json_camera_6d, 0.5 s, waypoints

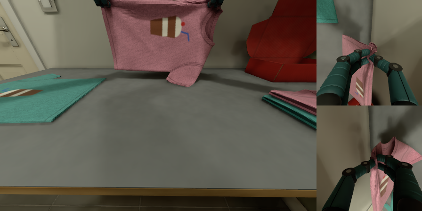R 191 -375 367, 1 27 96, -1 96 -27, 0, tips 0 7 141, 12 23 145, -12 24 145. L -185 -359 362, 1 28 96, 1 -96 28, 0, tips 0 7 145, 12 -6 146, -12 -7 146. Base. Head 0 31. Camera 161, 0 -85 -52
{"right": {"position": [0.191, -0.375, 0.367], "rotation": [1.000, 0.010, -0.010, -0.012, 0.962, -0.272], "gripper": 0.000, "thumb": [0.000, 0.007, 0.141], "index": [0.012, 0.023, 0.145], "middle": [-0.012, 0.024, 0.145]}, "left": {"position": [-0.185, -0.359, 0.362], "rotation": [-1.000, -0.005, 0.014, 0.009, -0.959, 0.283], "gripper": 0.000, "thumb": [0.000, 0.007, 0.145], "index": [0.012, -0.006, 0.146], "middle": [-0.012, -0.007, 0.146]}, "base": [0.000, 0.000, 0.000], "head": [0.000, 0.549]}

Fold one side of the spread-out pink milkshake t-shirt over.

{"right": {"position": [0.190, -0.435, 0.363], "rotation": [1.000, 0.007, -0.011, -0.008, 0.998, -0.055], "gripper": 0.000, "thumb": [0.000, 0.023, 0.129], "index": [0.012, 0.007, 0.140], "middle": [-0.012, 0.006, 0.140]}, "left": {"position": [-0.185, -0.418, 0.363], "rotation": [-1.000, -0.005, 0.015, 0.006, -0.998, 0.063], "gripper": 0.000, "thumb": [0.000, -0.018, 0.129], "index": [0.012, 0.013, 0.136], "middle": [-0.012, 0.012, 0.136]}, "base": [0.000, 0.000, 0.000], "head": [-0.002, 0.548]}
